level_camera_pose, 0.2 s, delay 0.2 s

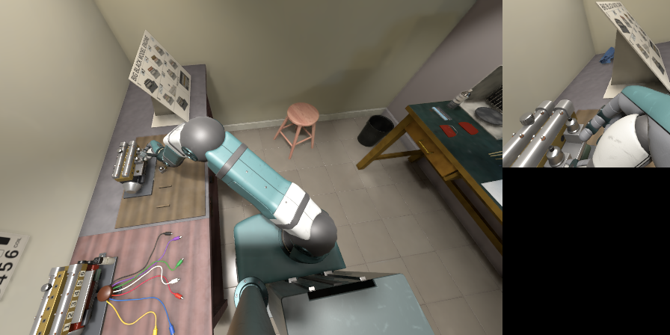R -499 667 452, -82 55 -14, -16 2 99, 15, tips 15 26 124, 16 68 125, 6 44 74. Base. Head -9 60. Camera 1709, 0 87 50, 100 0 0
R375667363418555486484502599015t500500500i500500500m500500500 B500500500 E500500

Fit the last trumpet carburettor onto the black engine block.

R378667362423562485480499598020t500496500i500504500
